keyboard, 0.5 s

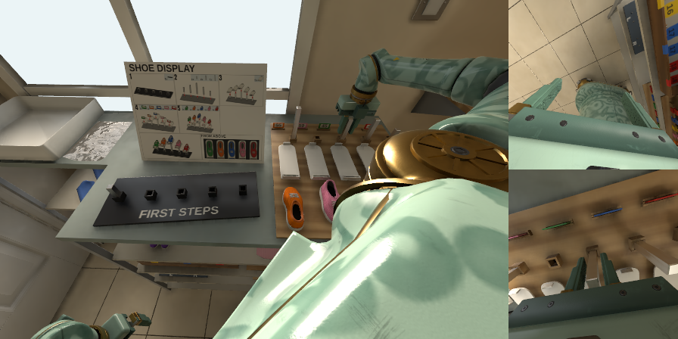R 325 416 546, 0 100 2, 100 0 -3, 27. L -322 637 -23, 0 100 0, 65 0 76, 110. Base. Head -50 49. Camera 1298, 0 76 65, 100 0 0

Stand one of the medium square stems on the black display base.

R> a1 r14 x27
